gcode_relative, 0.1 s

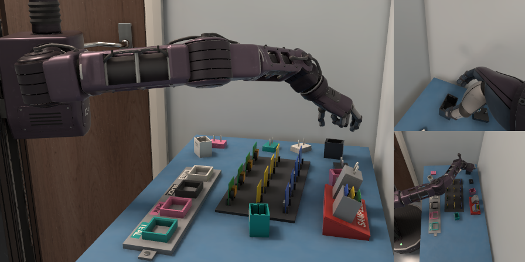R 719 -33 90, 21 41 -89, 88 -47 -1, 57, tips 13 4 105, 20 74 105, 5 75 105, -9 33 56, -18 33 50. Base. Camera 262 -1033 400, 11 95 -29, 99 -12 -2

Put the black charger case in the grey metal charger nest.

G91 G1 X0.5 Y0.8 Z-6.2 A0.0 B0.1 C-0.3 S57.8
